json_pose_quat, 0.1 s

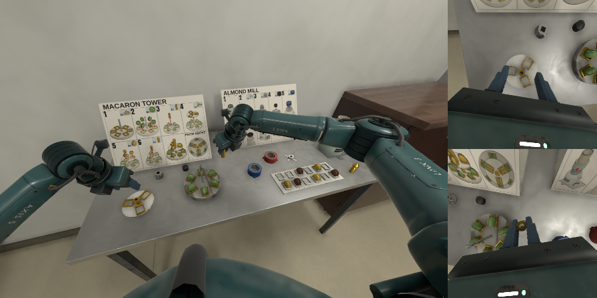R 574 -88 115, 41 20 -89, 47 -88 1, 16. L 462 250 98, 36 -6 -93, -17 -99 0, 54. Base. Camera 114 -14 504, 76 -13 -63, -17 -99 0
{"right": {"position": [0.574, -0.088, 0.115], "rotation": [0.050, -0.943, -0.236, -0.228], "gripper": 0.016}, "left": {"position": [0.462, 0.250, 0.098], "rotation": [0.014, 0.979, -0.084, 0.186], "gripper": 0.054}, "base": [0.000, 0.000, 0.000]}

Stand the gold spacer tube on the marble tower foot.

{"right": {"position": [0.546, -0.051, 0.139], "rotation": [0.057, -0.937, -0.260, -0.224], "gripper": 0.000}, "left": {"position": [0.460, 0.238, 0.082], "rotation": [0.022, 0.979, -0.100, 0.177]}}
